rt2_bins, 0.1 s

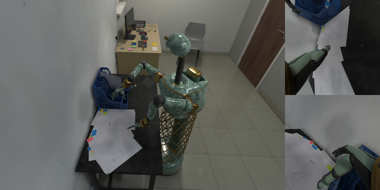R 399 -285 209, 18 24 -95, 94 -32 9, 81, tips 12 -10 103, 18 89 104, 3 89 105. L 367 12 78, 17 26 -95, -52 84 14, 25, tips 46 -87 62, 22 -121 81, 3 -129 86. Camera 696 653 1102, -37 -66 -66, -88 47 2

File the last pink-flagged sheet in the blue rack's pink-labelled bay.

0 129 129 113 123 132 133 1 128 128 128 128 128 128 128 128 128 133 117 123 128 128 128 176 128 128 128 128 128 128 128 128 128
